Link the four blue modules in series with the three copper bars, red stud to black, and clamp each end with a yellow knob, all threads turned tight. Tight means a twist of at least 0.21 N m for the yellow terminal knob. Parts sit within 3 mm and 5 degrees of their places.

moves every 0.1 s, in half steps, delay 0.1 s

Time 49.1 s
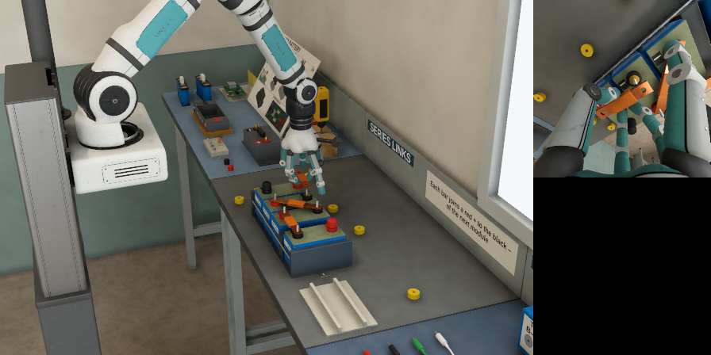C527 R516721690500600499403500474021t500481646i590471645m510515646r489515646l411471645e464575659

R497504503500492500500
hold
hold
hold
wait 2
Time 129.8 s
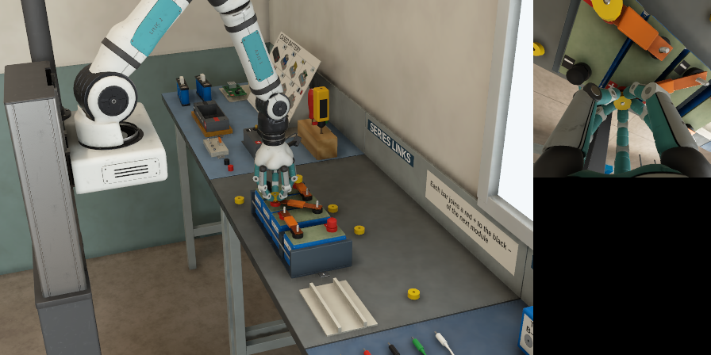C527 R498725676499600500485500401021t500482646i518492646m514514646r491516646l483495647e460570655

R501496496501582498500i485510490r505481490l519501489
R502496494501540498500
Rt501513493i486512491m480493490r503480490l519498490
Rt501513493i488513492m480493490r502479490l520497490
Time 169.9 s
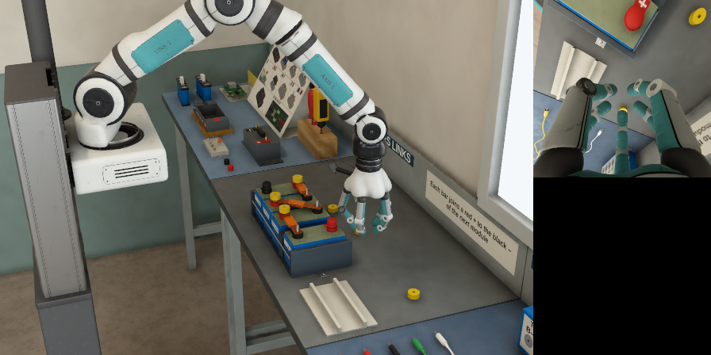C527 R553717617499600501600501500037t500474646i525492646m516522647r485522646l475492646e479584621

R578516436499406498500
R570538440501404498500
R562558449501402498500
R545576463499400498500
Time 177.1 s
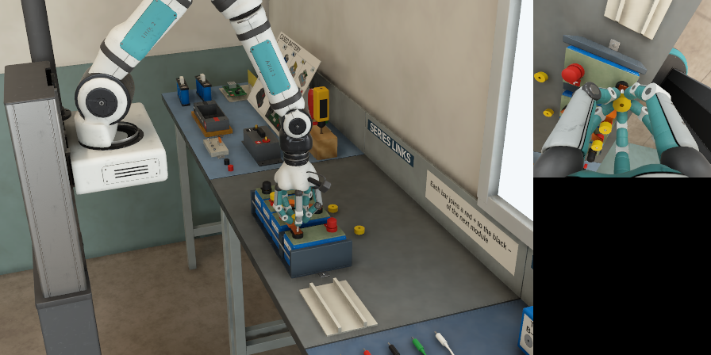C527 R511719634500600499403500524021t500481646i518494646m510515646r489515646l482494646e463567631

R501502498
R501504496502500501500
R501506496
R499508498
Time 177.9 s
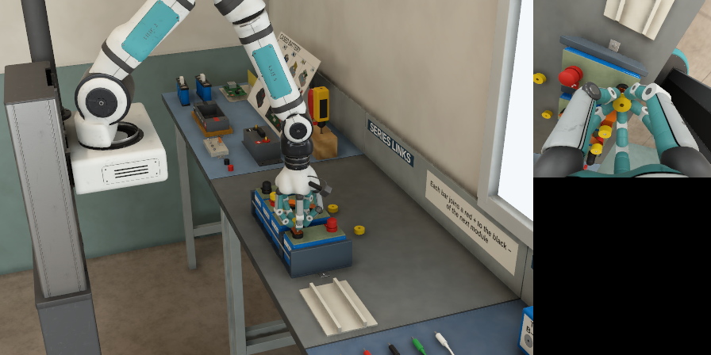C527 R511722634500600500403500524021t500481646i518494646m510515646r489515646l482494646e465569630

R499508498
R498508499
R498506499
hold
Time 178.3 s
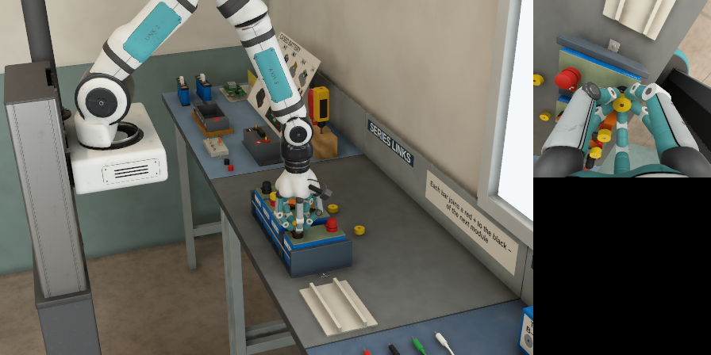C527 R511724634500600500403500524021t500482646i518494646m510515646r489516646l482494646e467570630

hold
R498500499501544498500
R498500499500588500500
R499500498500606500500
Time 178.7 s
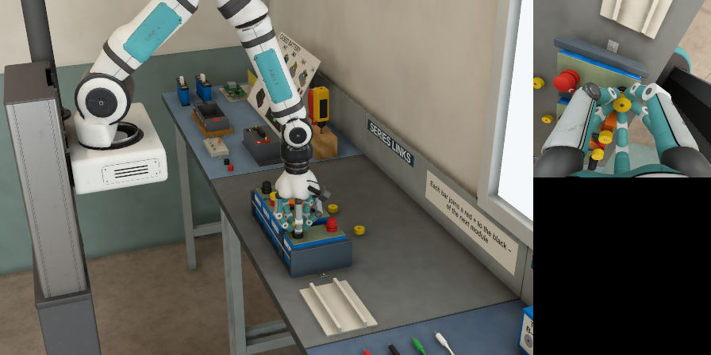C527 R511725634500600500407500536021t500482646i518494646m511515646r489516646l482494645e467570630

R501500498500606500500
R500500500500606500500
R500500500500608500500
R499500498500608500500
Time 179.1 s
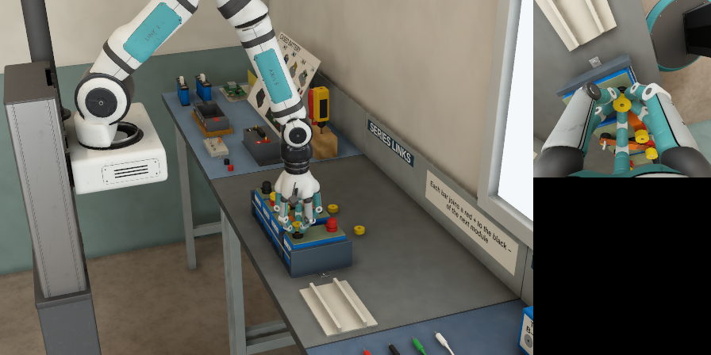C527 R511725634500600500459500591021t500482646i518494646m511515646r489516646l482494645e467570630

R499498498500608500500
R499498498500606500500
R499500498501606498500
R499500498501608498500
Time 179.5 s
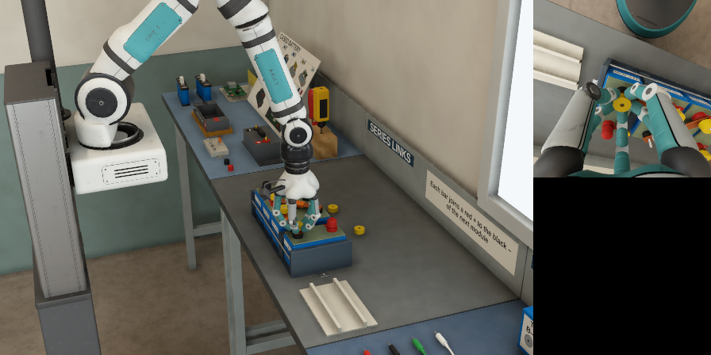C527 R511725634500600500537500593021t500482646i518494646m511515646r489516646l482494645e467570630

R501498498500608500500
R501498498500608500500
R499500498500606500500
R499498498500606500500
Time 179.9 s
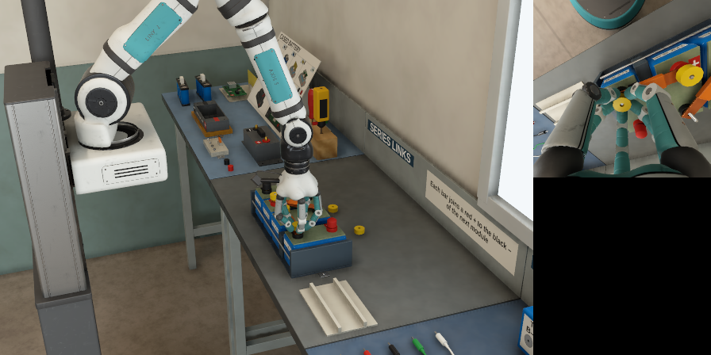C527 R511725634500600500592500538021t500482646i518494646m511514646r489516646l482494645e467570631

R499498498502608501500
R499498498501608498500
R499498498500606500500
R498498499500606500500
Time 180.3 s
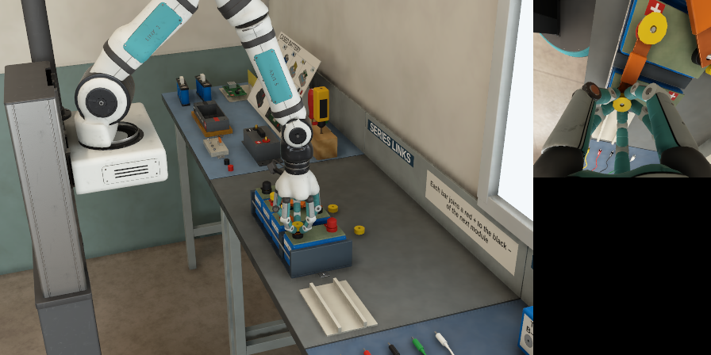C527 R511725634500600500592500461021t500481646i518494646m511514646r489515646l482494645e467570630

R499498498500608500500
R499498498500608500500
R498498499500606500500
R498498499500606500500
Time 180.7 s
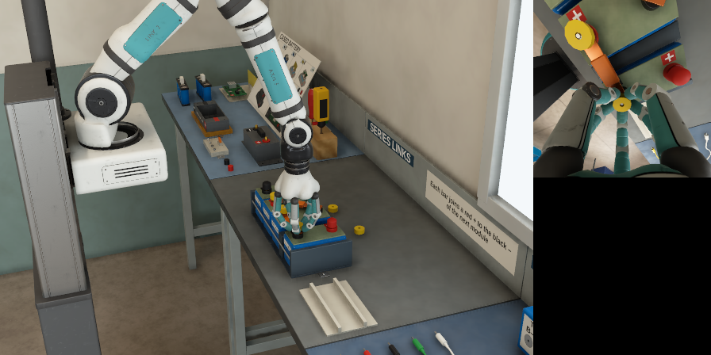C527 R511725634500600500536500407021t500481646i518494646m511514646r489516646l482494645e467570630

R499498498500608500500
R499498498500608500500i483508489m489486490r511486491
R498498499500606500500
R498498499500606500500t500510495i484508490m490487491r510488492l515502492
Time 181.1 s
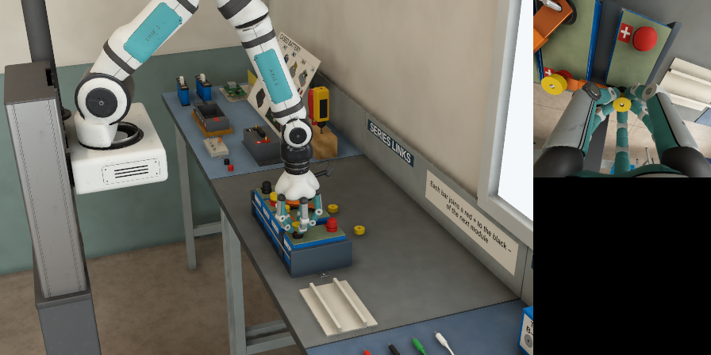C527 R511725634500600500459500409021t500482646i518494646m511514646r489516646l482494645e467570630

R499498498500592500500t500505498i493504497m495494497r505494497l507501497
R498498499500570500500t500499500i500500501m501500500r501500500l500501500
R498498499500526500500i501500500r500501500l499500500
R499500498500478500500m500500499
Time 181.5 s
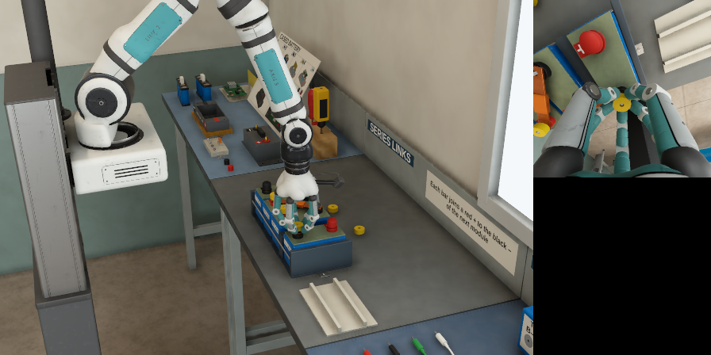C527 R511725634500600500411500454023t500481646i519494647m511515647r488516647l481494646e467570630

R499500498500436500500t500499499i501500499m500500499r499500499l500499499
R498498499501410498500t500498499i502499499m501501499r499501499l499499499
R498498499501396498500t500496500i503499500m503502500r499503500l497499500
R499498498500394500500m503502500r499503500l497499500
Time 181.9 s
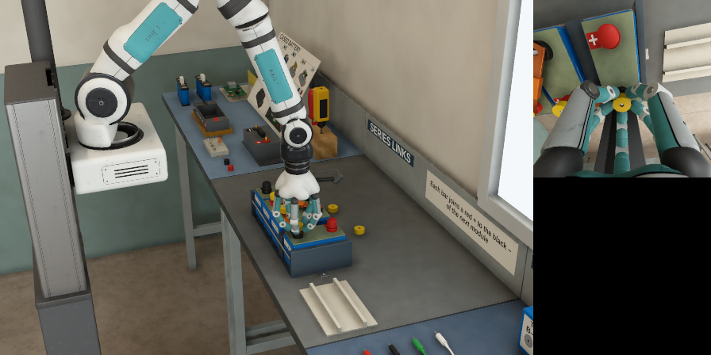C527 R511725634500600500435500424026t500479646i520494646m512517646r487517646l480493646e467570630

R501498498500394500500t500499500r499502500l499500500
R498500499500392500500m501502500l499500500
R498500499500392500500t500500501i501499500
R498498499500394500500t500499501l499500501
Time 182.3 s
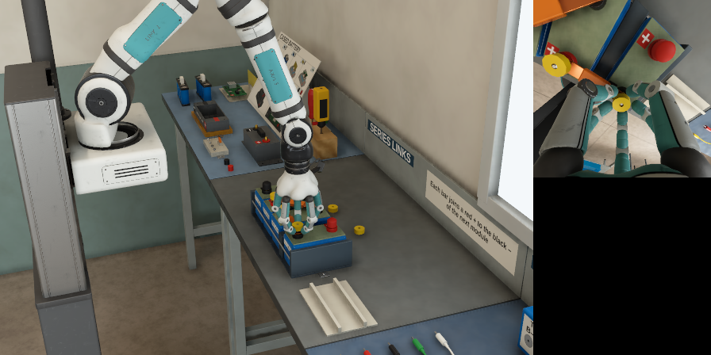C527 R512725634500600500509500400031t500476646i522493646m514519646r486520646l478493646e467570630

R499498498500394500500l499500501
R499498498500392500500
R499498498500392500500l499500500
R498498499500394500500
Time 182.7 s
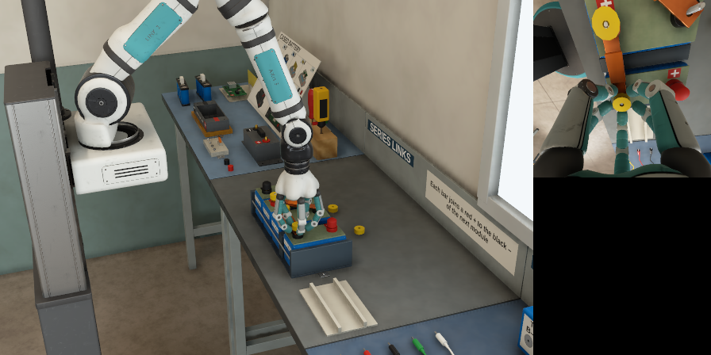C527 R511725634500600500578500437033t500476647i523492646m515520646r486520646l477492647e467570630

R498498499500394500500
R498498499500394500500
R499498498500392500500
R499498498500392500500
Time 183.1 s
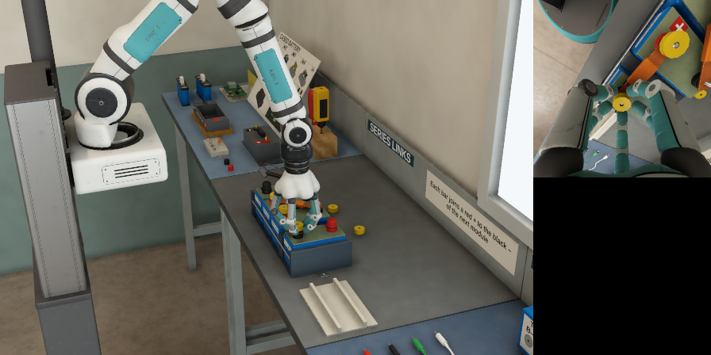C527 R511725634500600500599500511033t500476647i523492646m515520646r486520646l476492646e467570630

R498498499500394500500
R498498499500394500500
R498498499500392500500
R499498498500392500500
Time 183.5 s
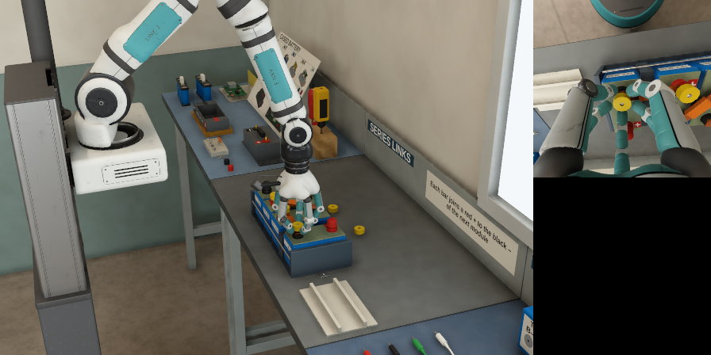C527 R511724634500600500562500579033t500476647i523492646m515520646r486520646l476492646e467570630

R499498498500394500500
R499500498501394498500
R498500499501394498500
R498498499500394500500
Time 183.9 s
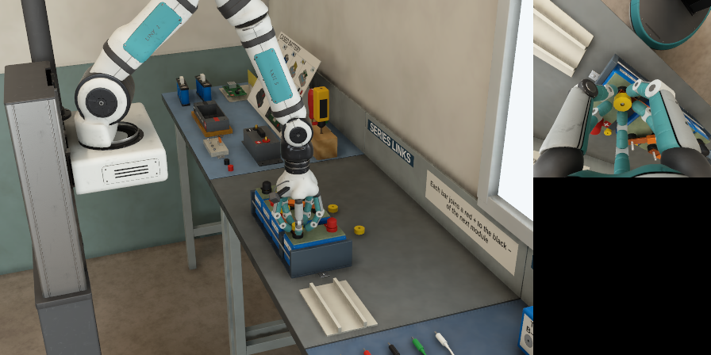C527 R511724634500600500487500599033t500476647i523492646m515520646r486520646l476492646e467570630

R498498499500392500500
R498498499500392500500t500504500i498501500m498498500r501498500l503501500
R499498498500394500500t500505500i496501500m497497500r502497500l504501500
R499498498500414500500t500505500m497496500l504501500
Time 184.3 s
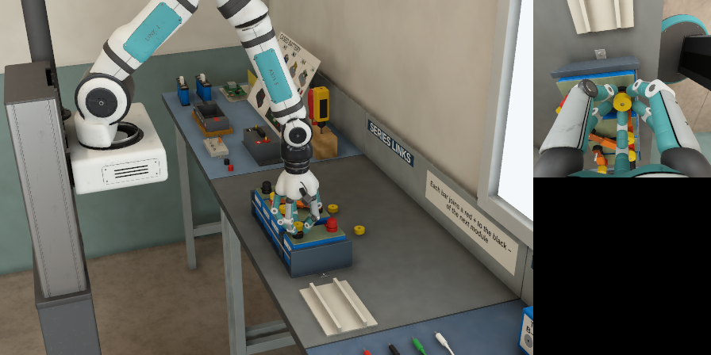C527 R511724634500600500420500560032t500476647i523492646m514520646r486520646l476492646e467570630

R499498498500454500500t500505500i496502500m497496500r502497500l505501500
Rt500505500i496502500m497496500r502497500l505501500
Rt500500499i496502500m500499500r500501500l501500500
Rt500504498i495501498m497495497r504496498l506502497
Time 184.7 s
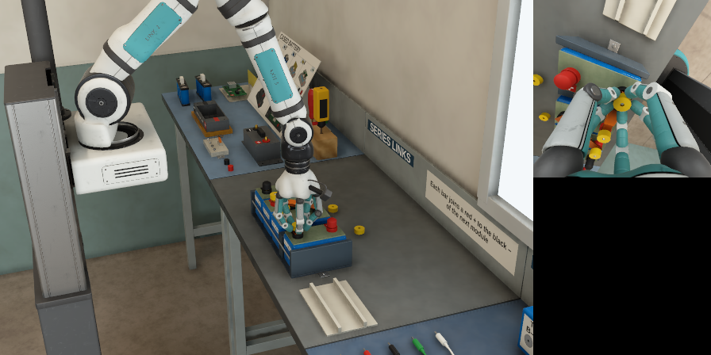C527 R511724634500600500403500524024t500481647i519494647m512517647r487517647l480493647e467570630

R498500499501520498500t500509494i489503493m492489492r508490493l512504492
R498500499501562498500t500512494i486504491m490486491r510487491l516506491
R498498499500594500500i486505491l515505491
R498498499500606500500t500511494i485506491m489487491r508487492l516504491
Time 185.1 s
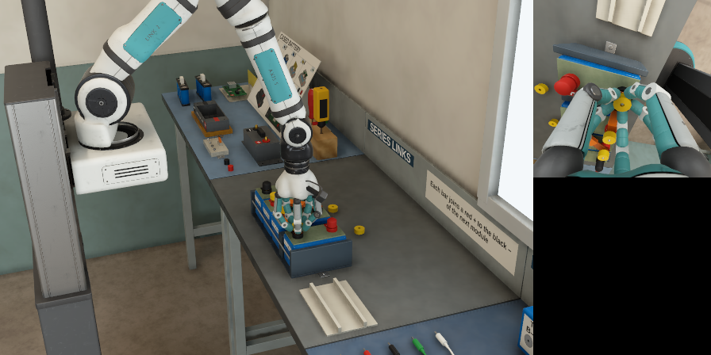C527 R511724634501600500410500543021t500482646i518494646m512515646r489516646l482494646e467570630

R498498499500608500500t500512493i484506490m488486490r509486491l517504490
R498496499500608500500i484506491
R498498499502606501500
R500498500500606500500t500512494
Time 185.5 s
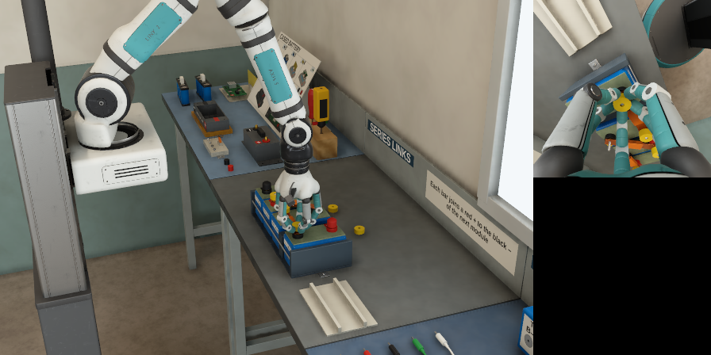C527 R511725633500600500467500595021t500482646i518494646m511515646r489515646l482494646e467570630

R500496500500608500500
R500496500500608500500
R501498498500608500500
R500496500500606500500
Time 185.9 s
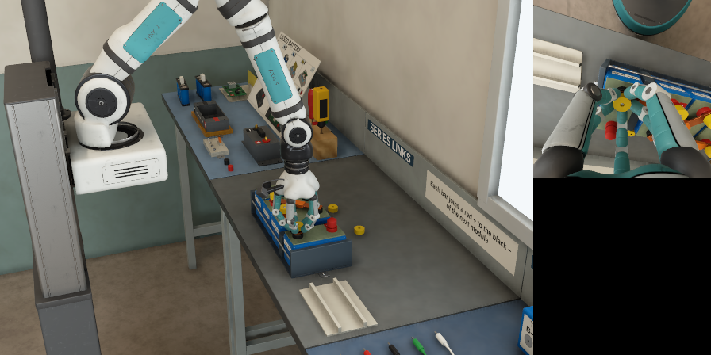C527 R511725634500600500545500590021t500482646i518494646m511515646r489515645l482494646e467570630

R500496500501606498500
R501498498501608498500
R501496498500608500500
R501496498500608500500
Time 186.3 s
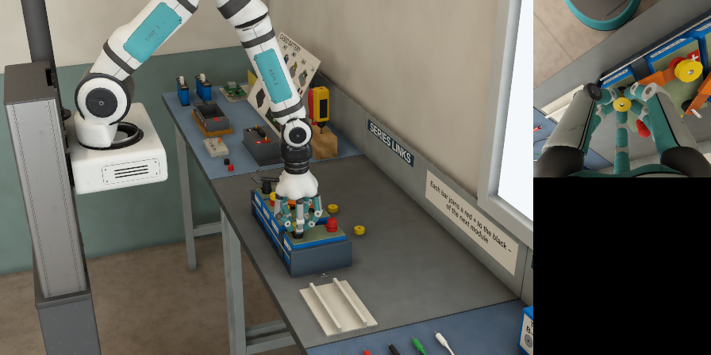C527 R511725634500600500595500531021t500482646i518494646m511515646r489515645l482494646e467570631

R501496498501608498500m488487490l517503490
R499496498501606498500
R499496498500606500500
R501496498500608500500
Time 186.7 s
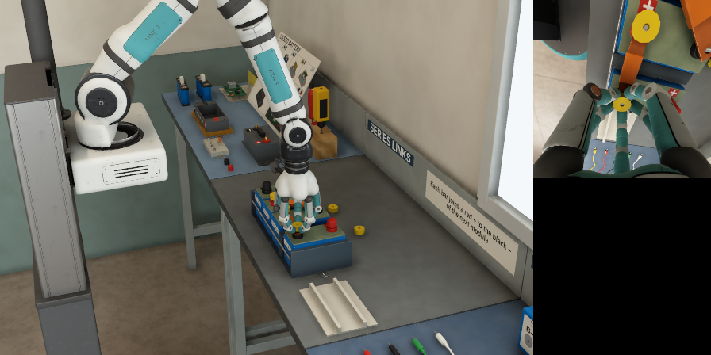C527 R511725634500600500589500454021t500482646i518494646m511515646r489515645l482494646e467570630

R499496498500608500500
R499496498501608498500
R499496498501606498500
R499496498500606500500t500513493r510488491
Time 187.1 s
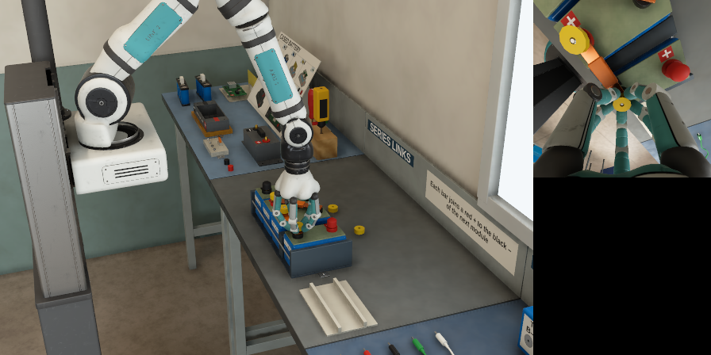C527 R511725634500600500529500404021t500482646i518494646m511515646r488515645l482493646e467570630

R499496498500608500500
R499496498500608500500
R499496498500606500500
R499496498500602500500t500509496i489504494m492491494r507491495l512503494
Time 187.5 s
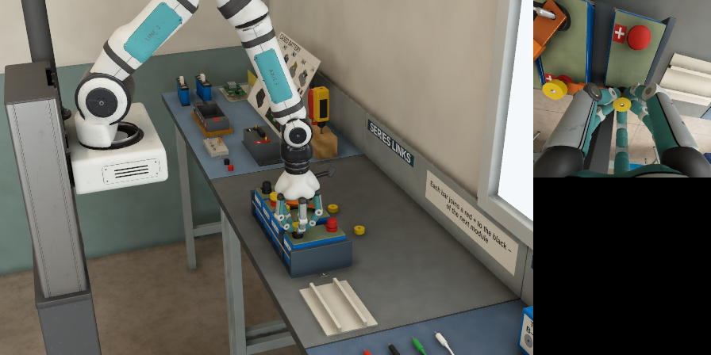C527 R511725634500600500452500412021t500482646i518494646m511515646r488515645l482493646e467570630

R498496499500584500500t500503499i497501499m498497499r502497499l504501499
R498496499500556500500t500499500i501500500m501500500r500501500l499500500
R498496499500506500500
R498498499500460500500t500499499i501500499m500501499r499500499
